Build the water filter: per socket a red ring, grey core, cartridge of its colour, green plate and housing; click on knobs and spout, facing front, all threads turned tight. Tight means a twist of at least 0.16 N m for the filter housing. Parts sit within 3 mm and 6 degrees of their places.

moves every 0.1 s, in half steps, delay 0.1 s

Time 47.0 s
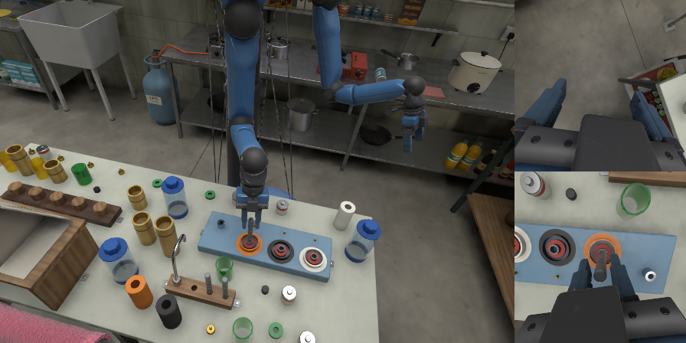C544 R505692387500596474400500498030e493660478 L663674473529591470428500430094e590655538

hold
hold
hold
R500480500
R498458500500500500503
R497448494500498500500
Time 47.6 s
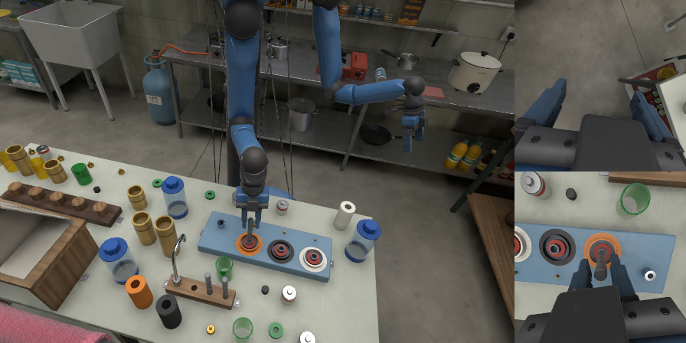C544 R505691387500596473400500498030e493660477 L663674473529591470428500430094e590655538

R494450485500494500500
R485472461500478500500
R477496436500460500500
R470512417498450500500
R465518407498446498500
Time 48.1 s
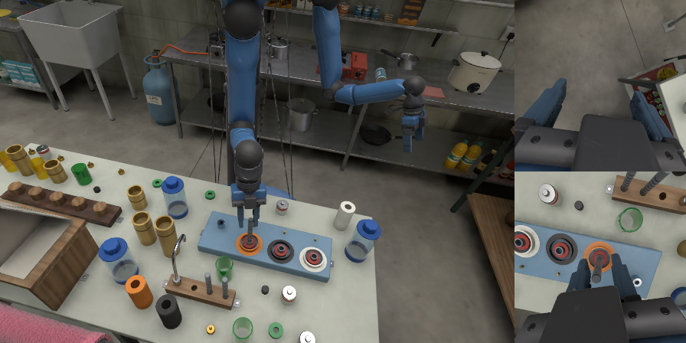C544 R502681379505596474402500481033e494659466 L663674474529591470428500430094e590655538

R463518406498444498500
R463518408498446498500
R466518411496446498500
R468516417496448498500
R477512436498458500500
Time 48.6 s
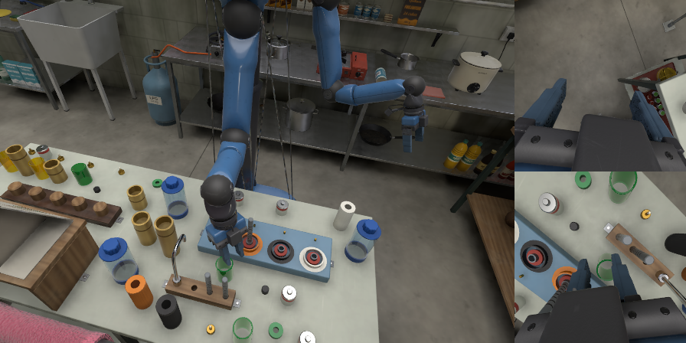C544 R493687353519596478424501435033e489652443 L663674473529591470428500430094e590655538

R483508458498472500500
R492504479498486500500
hold
hold
hold
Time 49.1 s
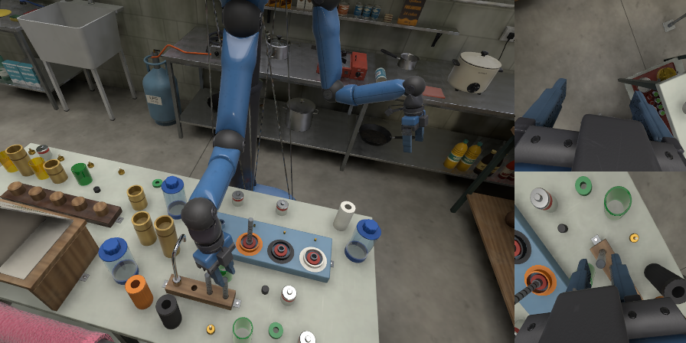C544 R489689343524595482441500419033e486646431 L663675473529591470428500430094e590655538

R502516500
R502534500
R500542500
R500542500
R500536502
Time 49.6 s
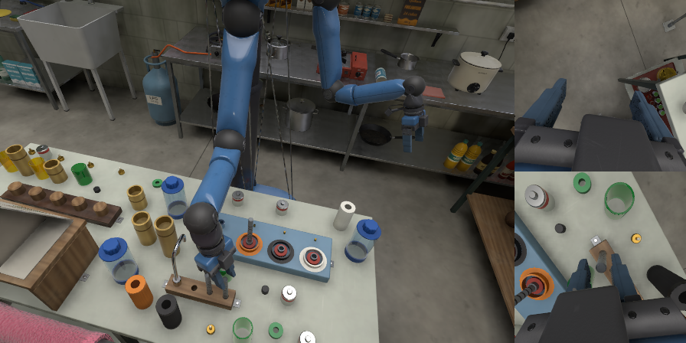C544 R489696343524595482441500419033e486647432 L663674473529591470428500430094e590655538

R500526502
R500514502
hold
hold
hold
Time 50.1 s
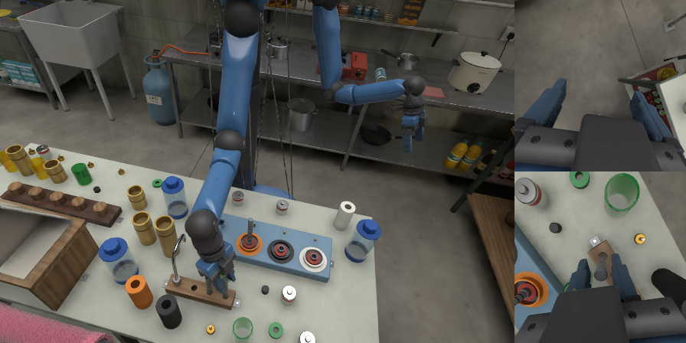C544 R489701343524595482441500419033e486647433 L663674473529591470428500430094e590655538

R500498500500500500467
hold
hold
hold
hold
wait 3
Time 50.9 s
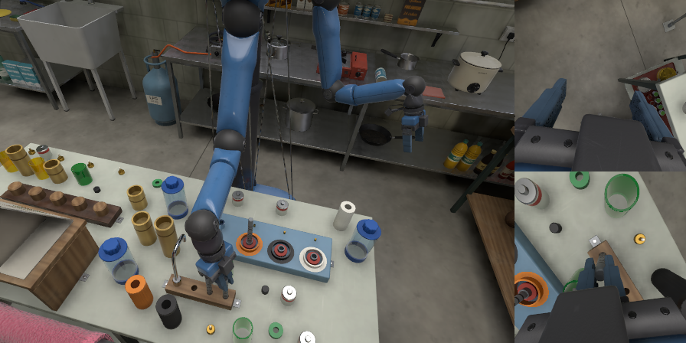C544 R489701343524595482441500419015e486647433 L663674473529591470428500430094e590655538

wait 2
R500478500
R500454500
R509440505500502500500
R523438511502506500500
R553448522502514500500
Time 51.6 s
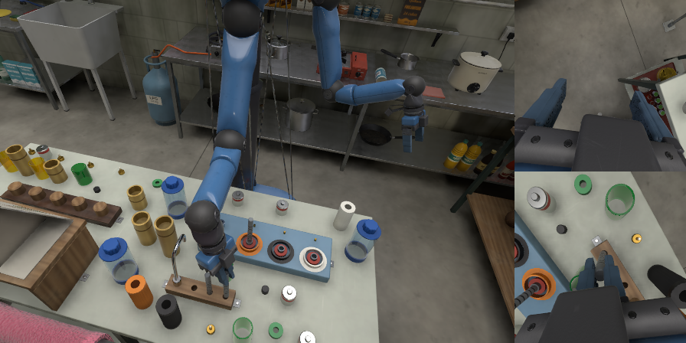C544 R491691344524595482440500420015e487647433 L663674473529591470428500430094e590655538

R578462533500520500500
R593474540500524500500
R597480541500526500500
R598486543500526498500
R598492543500526498500
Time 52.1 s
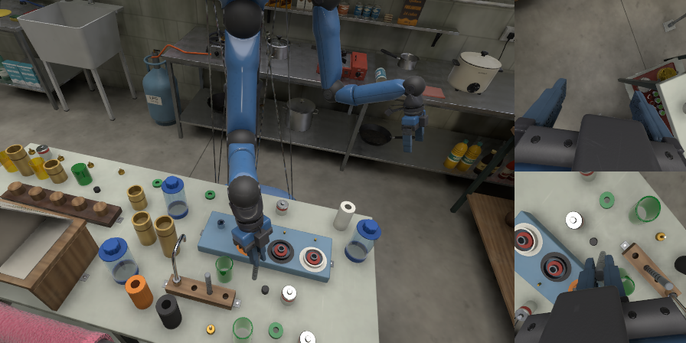C544 R513682353519595477424499434015e495651441 L663675474529591470428500430094e590655538

R598496543500526498500
R600498543500526500500
R600500543502526500500
R598500543502524498500
R593500542500524498500
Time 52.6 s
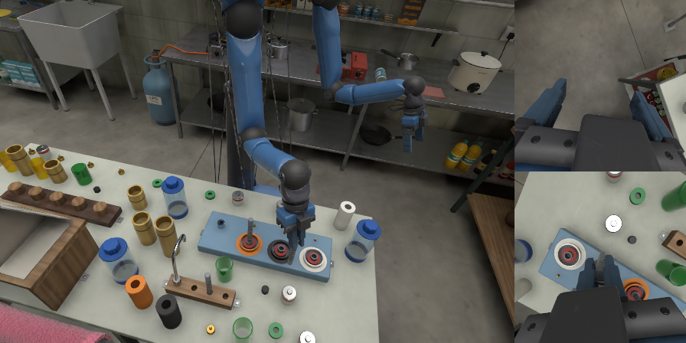C544 R543681367513595473410500457015e506654451 L663675473529591470428500430094e590655538

R587500538500524500500
R568500530500520500500
R547500521500514500500
R523500509
hold
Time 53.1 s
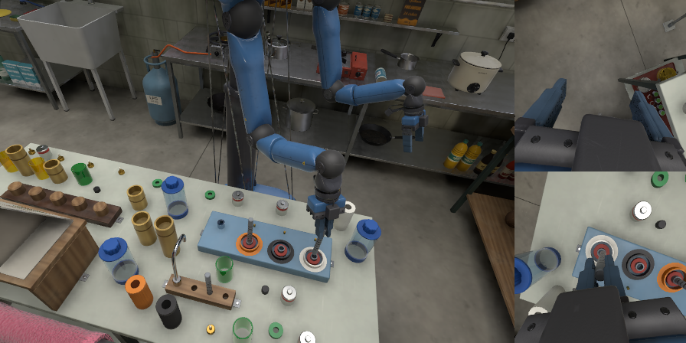C544 R559681374508595471404499472015e511654452 L663675473529591470428500430094e590655538

R498498500500500498500
R498498500
R500502500
R500514500
R500524500
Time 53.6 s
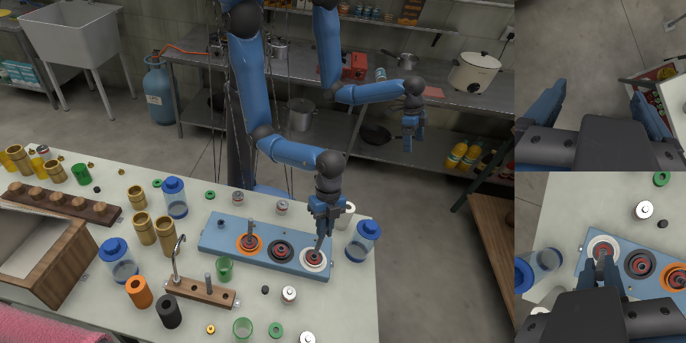C544 R559682374509595471404500472015e512654452 L663674473529591470428500430094e590655538

R498524500
R498520500
R500520500
R500520502
R500520502
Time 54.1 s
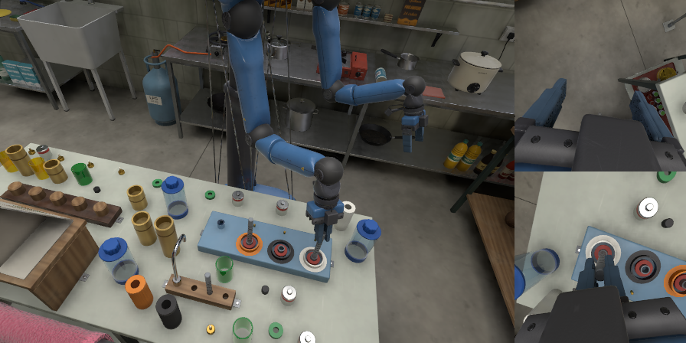C544 R559688374509595471404500472015e511654454 L663674473529591470428500430094e590655538

R500520500
R500514500
hold
hold
R500500500500500500515
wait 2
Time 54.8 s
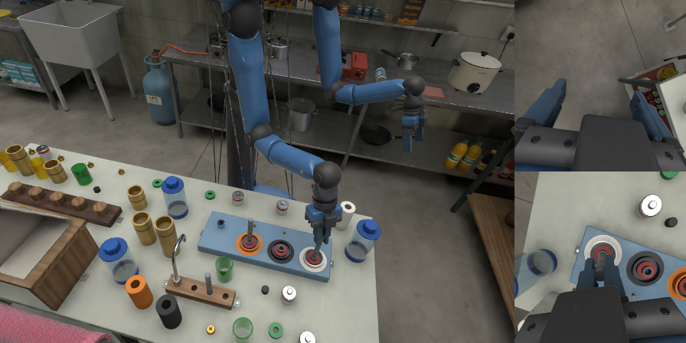C544 R559692374508595471404500472015e510655455 L663674473529591470428500430094e590655538

hold
hold
hold
hold
hold
hold
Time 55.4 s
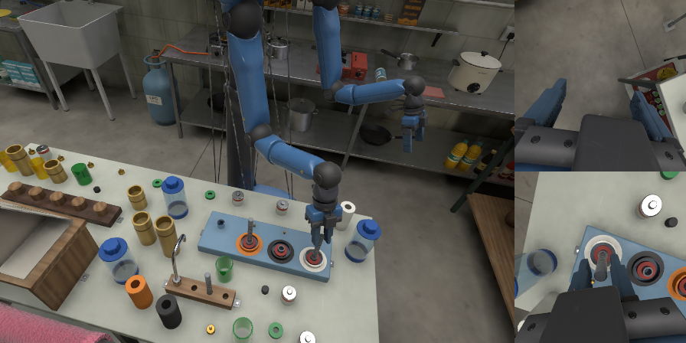C544 R559692374508595471404500472030e510655455 L663674473529591470428500430094e590655538

hold
hold
R498478500
R498456500500500500504
R492444497
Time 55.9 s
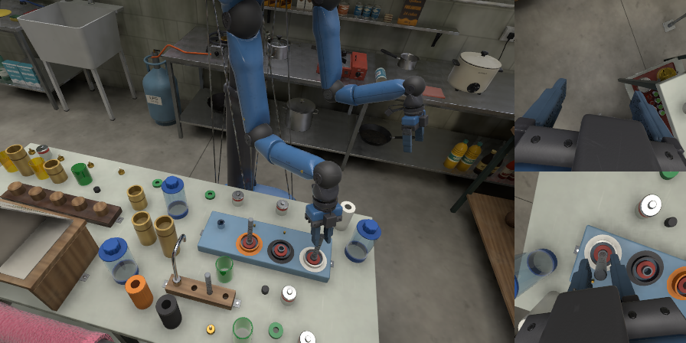C544 R559689374509595471404500472030e510654454 L663675473529591470428500430094e590655538

R479448492500502500500
R454470485500506500500
R429494476500510500500
R408508468500512500500
R397510466498514500500
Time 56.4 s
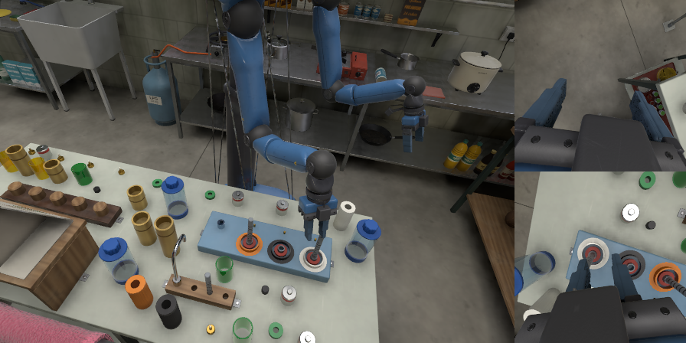C544 R550681370508595470403500476034e508654452 L663675474529591470428500430094e590655538

R395510466498514500500
R395512466498514500500
R397512466498516500500
R397510466498516500500
R397510466498514500500
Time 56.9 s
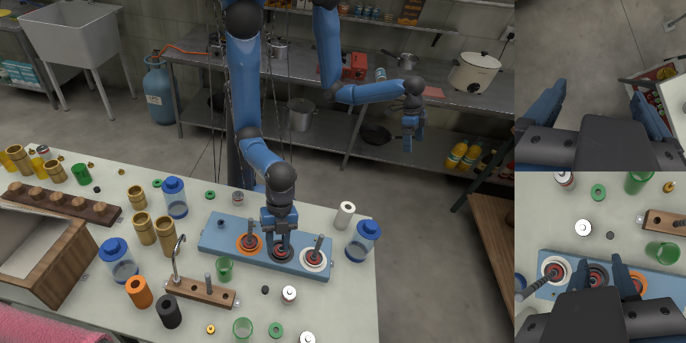C544 R521684361504595468401501489034e500655452 L663674473529591470428500430094e590655538

R395512466498514502500
R395510466498514502500
R397510466498514500500
R402510467498514500500
R408508470498514502500
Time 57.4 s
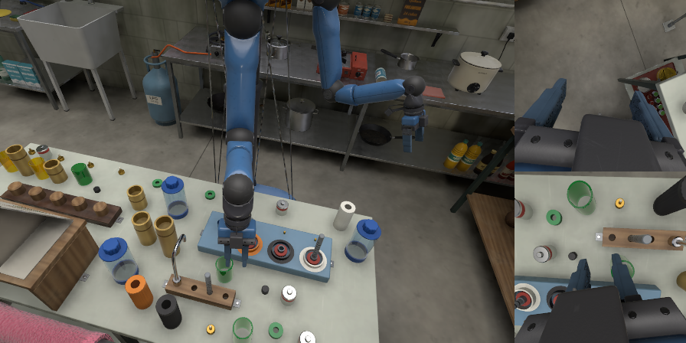C544 R493687351500594467400501502034e493654447 L663674473529591470428500430094e590655538

R427506476498510502500
R452504483498506500500
R477502493
hold
hold
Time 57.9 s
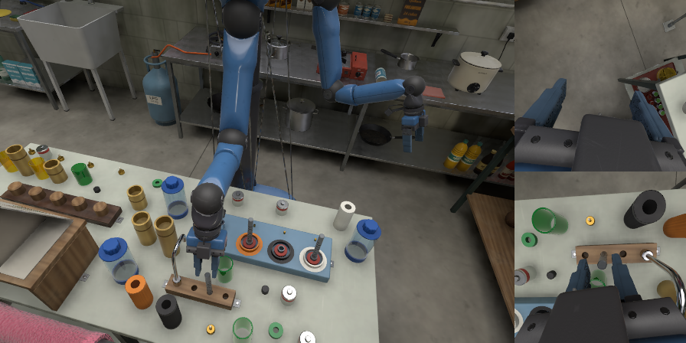C544 R476689345497594466401500510034e488652442 L663674473529591470428500430094e590655538

hold
R500498500
hold
hold
R500498500
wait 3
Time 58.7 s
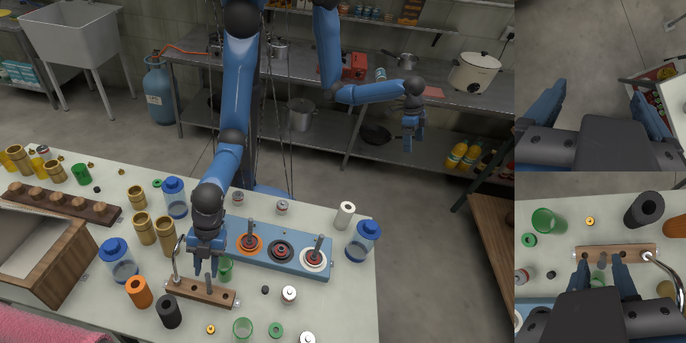C544 R476688345497594466401500510034e488652442 L663674473529591470428500430094e590655538

R500516500
R500534500
R500544500
R500544500
R500536502
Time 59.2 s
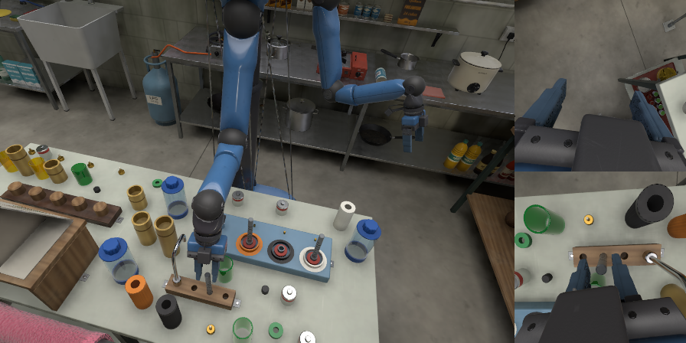C544 R476697345497594466401500510034e488652443 L663674473529591470428500430094e590655538

R500526502
R500512500
hold
hold
R500498500500502500467
hold
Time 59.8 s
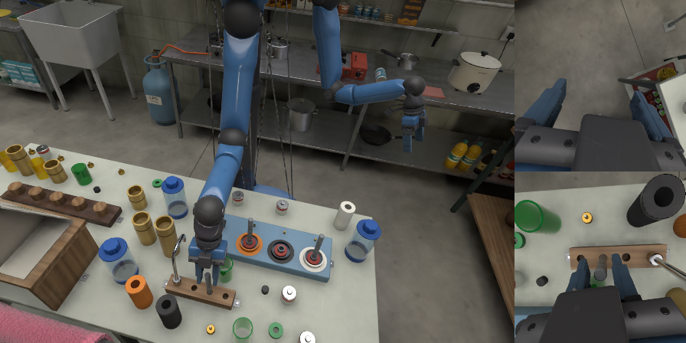C544 R476701345497594466401500510034e488653444 L663674473529591470428500430094e590655538

hold
hold
hold
hold
hold
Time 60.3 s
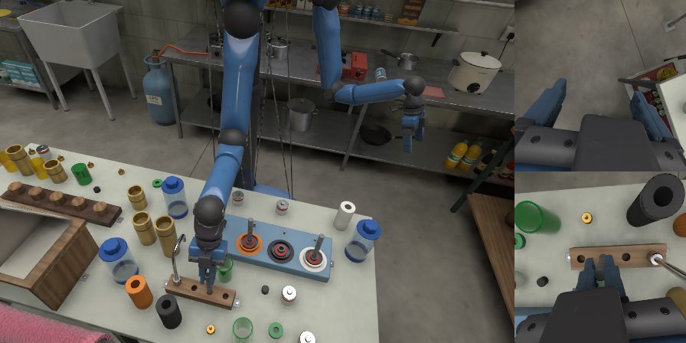C544 R476701345496594466401500511015e488653444 L663674473529591470428500430094e590655538

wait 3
R500478500
R500454502
R511440505500498500500
R525436509498496500500
R553446520496494500500
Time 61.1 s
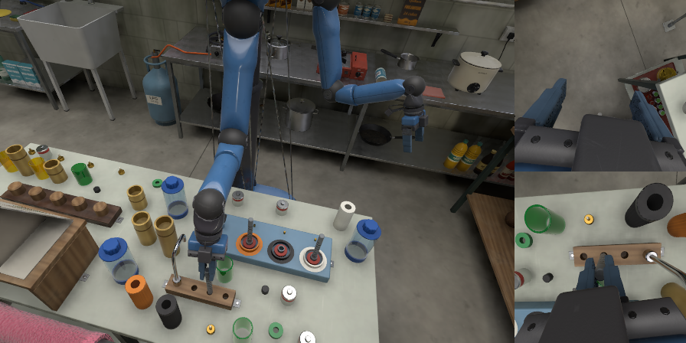C544 R477692345497594466401500510015e489652443 L663674473529591470428500430094e590655538

R578460533496490500500
R594474546500488500500
R597482551504488500500
R595490557506488499500
R592494562506488499500
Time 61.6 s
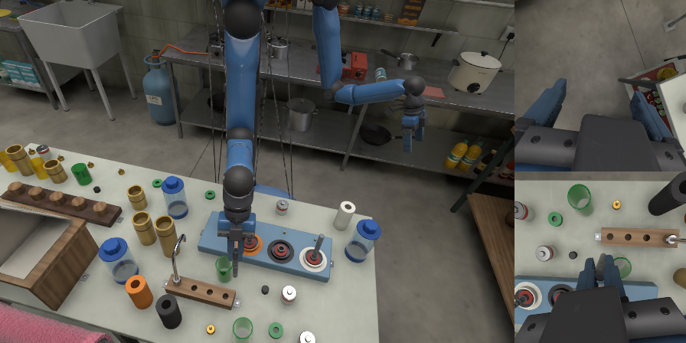C544 R500682357499594465400500500015e496656453 L663675474529591470428500430094e590655538

R590496562504488500500
R590498564502488500500
R588500564500486498500
R581500559500486498500
R562500545500490498500
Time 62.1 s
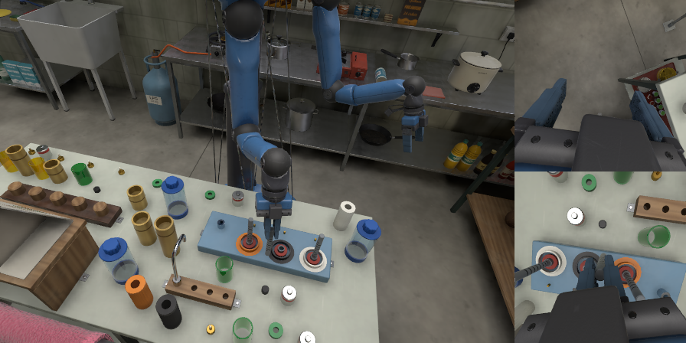C544 R522681372503594466401500490015e499658462 L663674473529591470428500430094e590655538

R542502531500494500500
R520502516
hold
R500500500500500498500
hold
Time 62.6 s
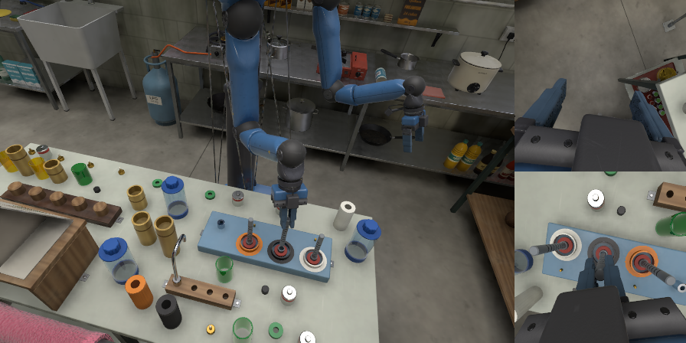C544 R532681380505594466401500485015e499659466 L663674473529591470428500430094e590655538

R500502500
R500514500
R500526500
R500526498
R500520500
